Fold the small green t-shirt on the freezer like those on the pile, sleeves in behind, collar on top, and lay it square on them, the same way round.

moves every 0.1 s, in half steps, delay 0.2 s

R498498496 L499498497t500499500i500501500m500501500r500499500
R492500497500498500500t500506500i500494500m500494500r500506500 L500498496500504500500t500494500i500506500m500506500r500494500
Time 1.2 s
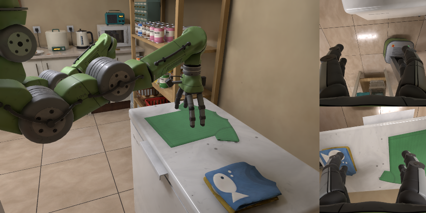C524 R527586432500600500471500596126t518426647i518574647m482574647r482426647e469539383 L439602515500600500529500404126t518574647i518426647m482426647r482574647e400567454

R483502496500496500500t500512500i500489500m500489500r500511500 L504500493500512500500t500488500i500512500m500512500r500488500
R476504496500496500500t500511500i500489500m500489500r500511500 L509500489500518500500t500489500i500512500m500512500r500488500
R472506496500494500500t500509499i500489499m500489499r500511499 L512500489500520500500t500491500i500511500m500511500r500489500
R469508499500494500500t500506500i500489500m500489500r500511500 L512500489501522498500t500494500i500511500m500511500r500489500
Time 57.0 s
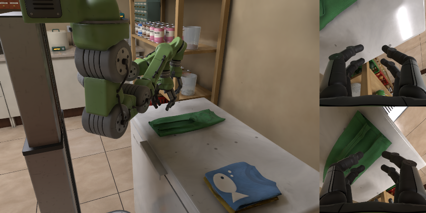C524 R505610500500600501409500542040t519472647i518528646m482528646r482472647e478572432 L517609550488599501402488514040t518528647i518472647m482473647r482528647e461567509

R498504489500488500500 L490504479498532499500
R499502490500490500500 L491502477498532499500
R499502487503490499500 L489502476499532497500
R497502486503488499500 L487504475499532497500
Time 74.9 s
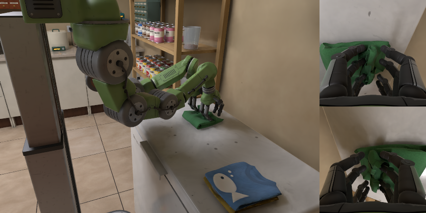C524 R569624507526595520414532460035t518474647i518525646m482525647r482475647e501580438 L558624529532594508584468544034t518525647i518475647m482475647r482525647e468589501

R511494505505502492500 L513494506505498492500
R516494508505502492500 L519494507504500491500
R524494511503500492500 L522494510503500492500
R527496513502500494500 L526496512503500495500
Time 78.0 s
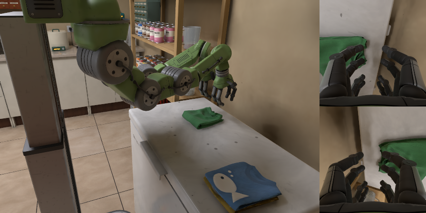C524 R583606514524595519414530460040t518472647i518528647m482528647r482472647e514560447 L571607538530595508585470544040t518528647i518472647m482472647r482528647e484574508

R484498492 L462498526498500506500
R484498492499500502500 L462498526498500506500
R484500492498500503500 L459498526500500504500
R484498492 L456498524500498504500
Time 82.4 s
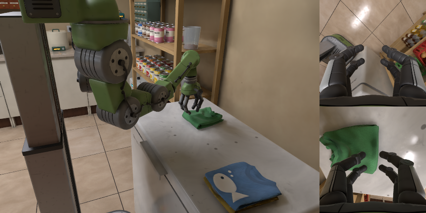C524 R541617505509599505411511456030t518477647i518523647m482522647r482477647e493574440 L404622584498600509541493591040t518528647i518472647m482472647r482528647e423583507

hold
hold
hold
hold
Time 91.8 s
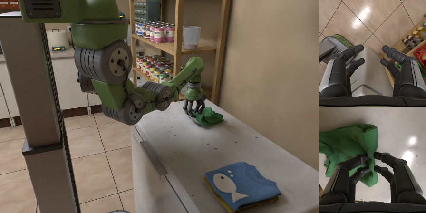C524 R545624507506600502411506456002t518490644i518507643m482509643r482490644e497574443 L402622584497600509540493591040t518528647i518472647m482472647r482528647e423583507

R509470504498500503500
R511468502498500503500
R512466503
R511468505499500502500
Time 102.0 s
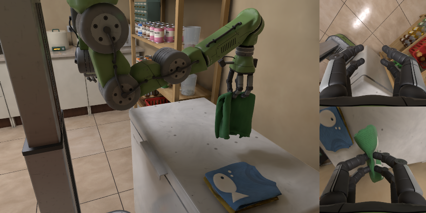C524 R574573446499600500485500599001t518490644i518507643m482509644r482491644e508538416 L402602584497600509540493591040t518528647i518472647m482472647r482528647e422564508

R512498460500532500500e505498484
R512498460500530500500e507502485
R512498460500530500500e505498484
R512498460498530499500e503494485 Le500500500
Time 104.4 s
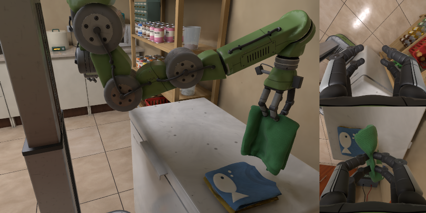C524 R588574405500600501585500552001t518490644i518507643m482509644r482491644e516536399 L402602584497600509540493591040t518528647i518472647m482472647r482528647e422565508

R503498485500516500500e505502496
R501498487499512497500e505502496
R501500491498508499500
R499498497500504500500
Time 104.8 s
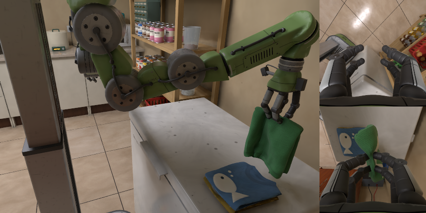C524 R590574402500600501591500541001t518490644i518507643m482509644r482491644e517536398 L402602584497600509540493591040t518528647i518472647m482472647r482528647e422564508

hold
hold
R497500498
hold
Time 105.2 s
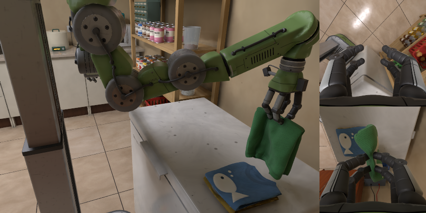C524 R590574401500600500592500538001t518490644i518507643m482509644r482491644e517536398 L402602584497600509540493591040t518528647i518472647m482472647r482528647e422564508

hold
hold
hold
hold
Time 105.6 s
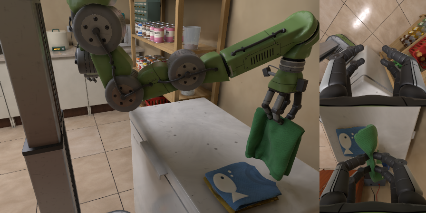C524 R590574401500600500592500538001t518490644i518507643m482509644r482491644e517536398 L402602584497600509540493591040t518528647i518472647m482472647r482528647e422564508

hold
Ri500472483
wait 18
R502504501
R507510504
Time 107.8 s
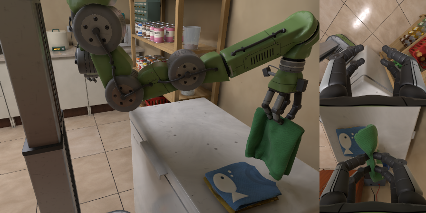C524 R590574401500600500592500538001t518490644i518507643m482509644r482491644e517536398 L402602584497600509540493591040t518528647i518472647m482472647r482528647e422564508

R508514505
R508514503500500500500
R504516500e502502501 Le500502500
R502516501e501502503
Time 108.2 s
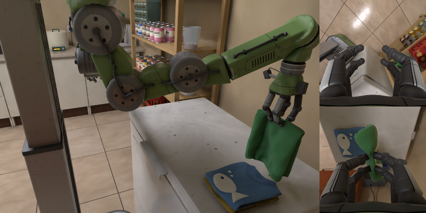C524 R592576402500600500592500538001t518490644i518507643m482509644r482491644e518538398 L402602584497600509540493591040t518528647i518472647m482472647r482528647e422564508

R500518500e499508502
R498520499
R498522499
R498524499
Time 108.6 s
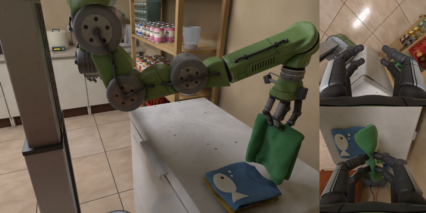C524 R593581402500600500592500539001t518490644i518507643m482509644r482491644e519539398 L402602584497600509540493591040t518528647i518472647m482472647r482528647e422565508

R498520499
R498514499
R495510497501500498500
R489504495502500494500
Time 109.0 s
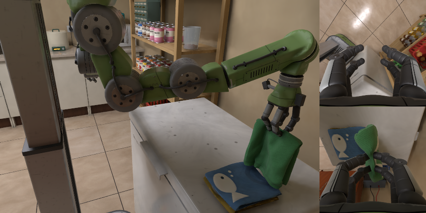C524 R593585402500600500592500538001t518490644i518507643m482509644r482491644e518542398 L402602584497600509540493591040t518528647i518472647m482472647r482528647e422565508

R482502491502500494500
R476502489503500495500
R472500489503500495500
R470502488502500494500
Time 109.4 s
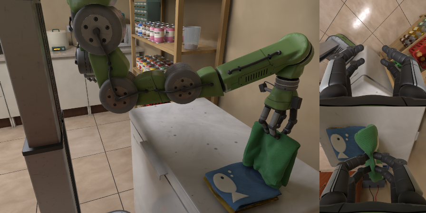C524 R590587401503600501592496539001t518490644i518507643m482509644r482491644e515546398 L402602584497600509540493591040t518528647i518472647m482472647r482528647e422565508

R471502486500500496500
R471504486502500497500
R470504488503500495500
R470506488503500495500
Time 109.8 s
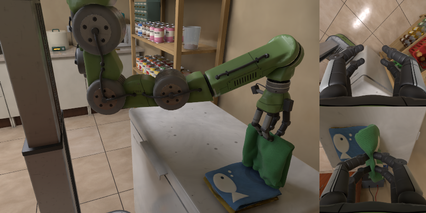C524 R584587399507600503592492539001t518490644i518507643m482509644r482491644e508550396 L402602584497600509540493591040t518528647i518472647m482472647r482528647e422565508

R470508488503500495500
R471510486502500497500
R471510486500502496500
R470512488502502494500
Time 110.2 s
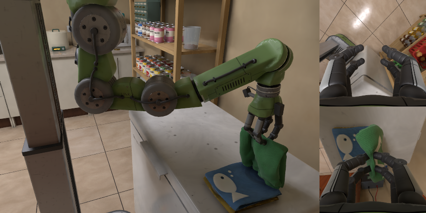C524 R578589396512599505591487539001t518490644i518507643m482509644r482491644e500554395 L402602584497600509540493591040t518528647i518472647m482472647r482528647e422565508

R470514488503500495500
R471514486503500495500
R471516486504500493500
R472516489503500492500
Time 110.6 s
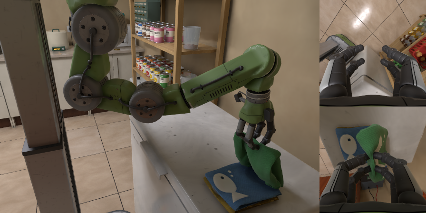C524 R573592394515599506591483538001t518490644i518507643m482509644r482491644e492559394 L402602584497600509540493591040t518528647i518472647m482472647r482528647e422565508

R481510493m500469481
hold
hold
hold
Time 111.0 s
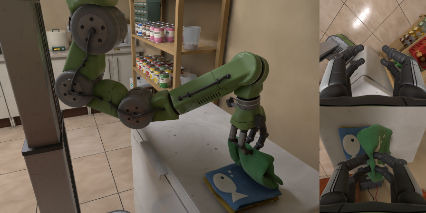C524 R568595392520598508590478538001t518490644i518507643m482509644r482491644e485563394 L402602584497600509540493591040t518528647i518472647m482472647r482528647e422565508

hold
hold
R498500499
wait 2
R499498497501500498500
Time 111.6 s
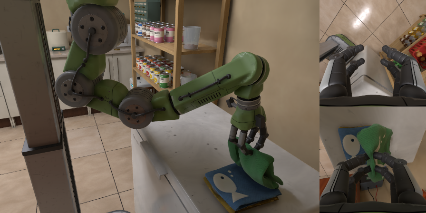C524 R568595392520598508590479538001t518490644i518507643m482509644r482491644e485563394 L402602584497600509540493591040t518528647i518472647m482472647r482528647e422565508

hold
R498500499
hold
hold
hold
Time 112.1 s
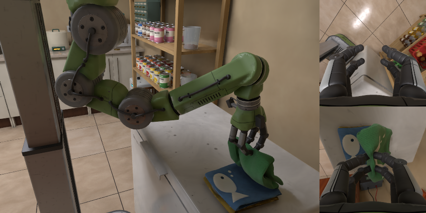C524 R568595392520598508590478538001t518490644i518507643m482509644r482491644e485563394 L402602584497600509540493591040t518528647i518472647m482472647r482528647e422565508

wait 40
Re506508499
Re510516499 Le501492498
R492506495501500498500
R479516489503500495500
R471522486505500492500
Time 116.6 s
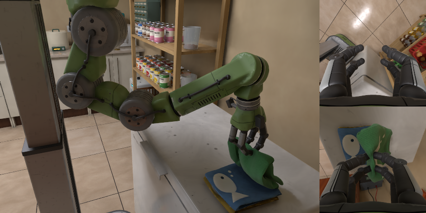C524 R568595392520598508590478538001t518490644i518507643m482509644r482491644e486565394 L402602584498600508540493591040t518528647i518472647m482472647r482528647e422564508

R469522485505502489500
R470524488504502491500r500530482
R474524488504500491500
R479524489504500491500
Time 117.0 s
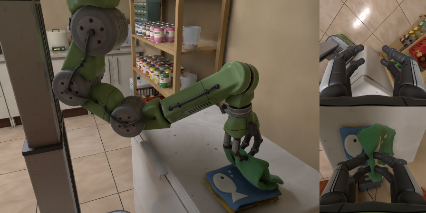C524 R563599390526596511589472537001t518490644i518507643m482509644r482491644e478571394 L402602584497600509540493591040t518528647i518472647m482472647r482528647e422564508

R479522489504500493500
R479522491504500493500
R479524491503500492500
R482524491503500492500
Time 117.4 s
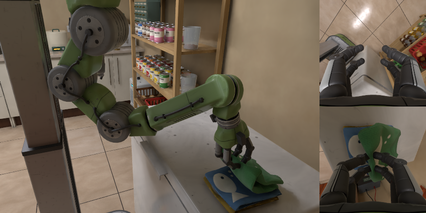C524 R558604388532594514586465536001t518490644i518507643m482509644r482491644e469575395 L402602584497600509540493591040t518528647i518472647m482472647r482528647e422564508

R482522491504500493500
R484520492504500493500
R485520493503500492500
R498500499500500500500
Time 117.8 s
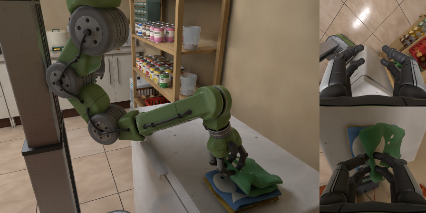C524 R555609386537591516584460535001t518490644i518507643m482509644r482492644e462578396 L402602584497600509540493591040t518528647i518472647m482472647r482528647e422564508

R506490502
R504494500
hold
hold
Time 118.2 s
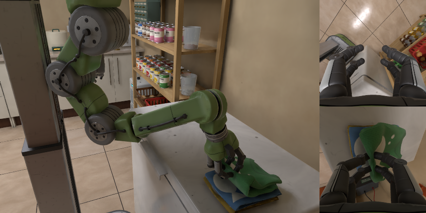C524 R554610386538591517584458535001t518490644i518507643m482509644r482492644e461579397 L402602584497600509540493591040t518528647i518472647m482472647r482528647e422564508

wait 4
R500500500
R499500502 B499498500
R500500504 B499497500
R500500507 B498496500
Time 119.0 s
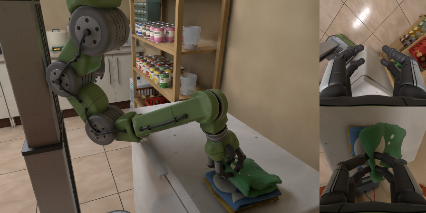C524 R554610386538591517584458535001t518490644i518507643m482509644r482492644e461579397 L402602584497600509540493591040t518528647i518472647m482472647r482528647e422564508

R499500509 B498495500
R500500512 B497493500
R501498513 B497493500
R502498516 B496492500
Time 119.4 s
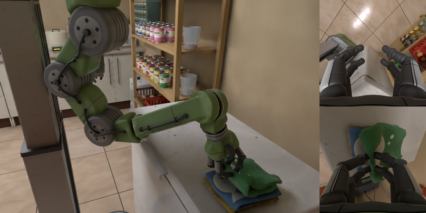C524 R554610386538591517584458535001t518490644i518507643m482509644r482492644e460579395 L402602582497600509540493591040t518528647i518472647m482472647r482528647e422564506

R500500519 B496491500
R499500521 B496489500
R500500522 B495489500
R500500522 B495488500
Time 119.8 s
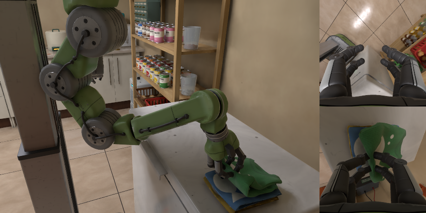C524 R554610386538591517584458535001t518490644i518507643m482509644r482492644e460579391 L402602578497600509540493591040t518528647i518472647m482472647r482528647e422564502

R499500523 B495488500
R499500528 B494487500
R502500530 B494486500
R500498529 B494485500
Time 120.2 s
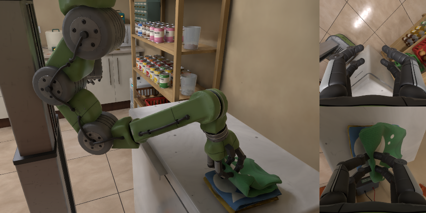C524 R554610386538591517584458535001t518490644i518507643m482509644r482492644e459580386 L402602573497600509540493591040t518528647i518472647m482472647r482528647e422564497

R500498529 B494485500
R501500532 B493485500
R501500532 B493485500
R500500533 B493485500
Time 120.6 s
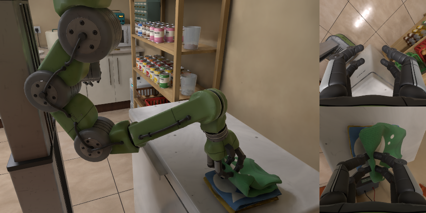C524 R554610386538591516584458535001t518490644i518507643m482509644r482492644e458580378 L401602566497600509540493591040t518528647i518472647m482472647r482528647e422564490

R498500532 B493485500
R501500532 B493484500
R501498532 B493484500
R501498532 B494485500
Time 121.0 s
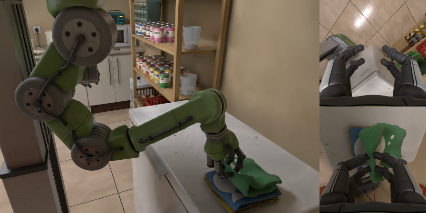C524 R554610386538591516584458535001t518490644i518507643m482509644r482492644e458581371 L401602559497600509540493591040t518528647i518472647m482472647r482528647e421564483

R500500529 B494485500
R501500532 B494485500
R501500532 B493486500
R499500528 B494487499
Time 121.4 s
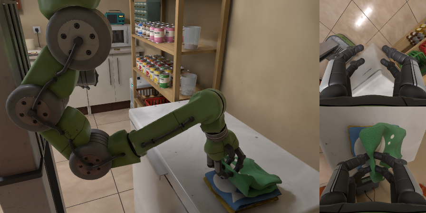C524 R554610386538591516584458535001t518490644i518507643m482509644r482492644e459581363 L401602551497600509540493591040t518528647i518472647m482472647r482528647e421564475

R498498525 B494487499
R500498526 B495487500
R501500524 B495488501
R500500522 B495489500
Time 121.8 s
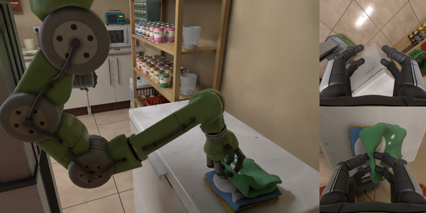C524 R554610386538591516584458535001t518490644i518507643m482509644r482492644e461581357 L401602546497600509540493591040t518528647i518472647m482472647r482528647e421564469

R501498520 B495490500
R500498519 B496491500
R498500518 B497492500
R500500514 B497493500
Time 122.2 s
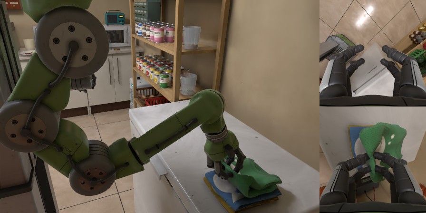C524 R554610386538591516584458535001t518490644i518507643m482509644r482492644e462581352 L401602540497600509540493591040t518528647i518472647m482472647r482528647e421564463

R500498512 B497494500
R499498509 B498495500
R500498507 B499496500
B499497500
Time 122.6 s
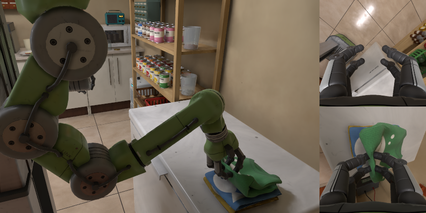C524 R553610386538591517584458535001t518490644i518507643m482509644r482492644e463582349 L400602536497600509540493591040t518528647i518472647m482472647r482528647e421564460

R499500502
hold
hold
R495504497502500494500
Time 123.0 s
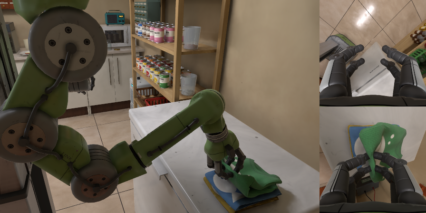C524 R554610386538591517584458535001t518490644i518507643m482509644r482492644e464582348 L400602535497600509540493591040t518528647i518472647m482472647r482528647e421564459

R491510496505500489500
R487512494506500487500
R488510492505500489500
R490510494505500489500i500471482
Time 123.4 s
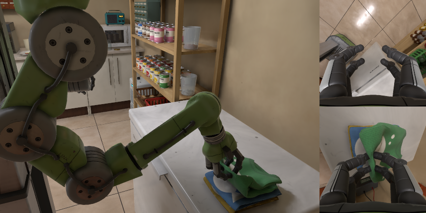C524 R553611386542589518582455535001t518490644i518507643m482509644r482492644e460583346 L400602535497600509540493591040t518528647i518472647m482472647r482528647e421564459

R492512495506502487500
R492512495506502487500
R491512496506500487500
R491512496503500488500
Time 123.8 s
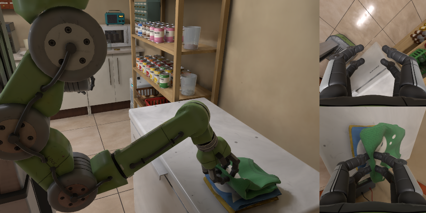C524 R551614385550584521578446532001t518490644i518507643m482509644r482492644e452584343 L400602535497600509540493591040t518528647i518472647m482472647r482528647e421564459

R492512495505500489500
R493512496505500489500
R494514494505500489500
R493514496505500489500
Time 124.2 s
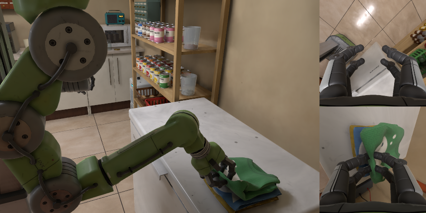C524 R549616384557579524573439530001t518490644i518507644m482509644r482492644e445585340 L400602535497600509540493591040t518528647i518472647m482472647r482528647e421564459

R493512496505500489500
R493512496505500489500
R495512497505500489500
R498508496
